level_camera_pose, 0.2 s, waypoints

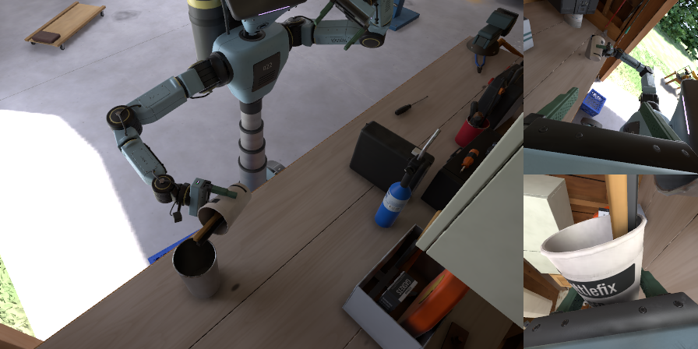R -91 836 529, 97 10 -24, -17 94 -30, 78. L 217 533 961, -67 54 -52, -73 -34 59, 110. Camera 1066, 0 79 61, 100 0 0
R477709382597510476483594470078 L554633490433554448427466559110

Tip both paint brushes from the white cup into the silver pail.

R474706379597505477490598483073
